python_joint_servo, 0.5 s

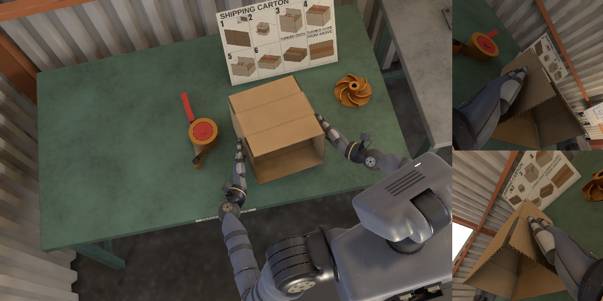R joints 14 24 -54 85 76 5 51, 507 30 158, 19 98 -7, 95 -20 -25, 32, tips 56 104 74, 26 145 94, 4 156 99, -18 146 96, -40 123 85. L joints -9 20 0 87 107 -36 5, 496 194 160, 30 -95 -6, -92 -30 25, 31, tips 56 -104 75, 27 -143 97, 4 -156 99, -17 -147 95, -40 -123 85. Torso joints 856. Base. Camera -91 284 1674, 39 1 -92, -26 -96 -12
right.servo_j([0.248, 0.424, -0.945, 1.478, 1.325, 0.087, 0.888])
right.gripper.move(0.032)
right.move_thumb(0.056, 0.104, 0.074)
right.move_index(0.026, 0.145, 0.094)
right.move_middle(0.004, 0.156, 0.099)
right.move_ring(-0.018, 0.146, 0.096)
right.move_little(-0.040, 0.123, 0.085)
left.servo_j([-0.164, 0.341, 0.002, 1.522, 1.863, -0.636, 0.085])
left.gripper.move(0.031)
left.move_thumb(0.056, -0.104, 0.075)
left.move_index(0.027, -0.143, 0.097)
left.move_middle(0.004, -0.156, 0.099)
left.move_ring(-0.017, -0.147, 0.095)
left.move_little(-0.040, -0.123, 0.085)
torso.move(0.856)
base.move(0.000, 0.000, 0.000)

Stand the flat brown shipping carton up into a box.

right.servo_j([-0.012, 0.096, -0.357, 1.714, 0.788, -0.609, 1.134])
right.gripper.move(0.015)
right.move_index(0.028, 0.143, 0.098)
right.move_middle(0.003, 0.148, 0.108)
right.move_ring(-0.018, 0.144, 0.099)
right.move_little(-0.040, 0.123, 0.084)
left.servo_j([-0.084, 0.605, -0.192, 1.690, 1.607, -0.570, 0.748])
left.gripper.move(0.028)
left.move_index(0.027, -0.142, 0.095)
left.move_middle(0.005, -0.151, 0.104)
left.move_ring(-0.018, -0.143, 0.099)
base.move(0.000, 0.000, -0.001)
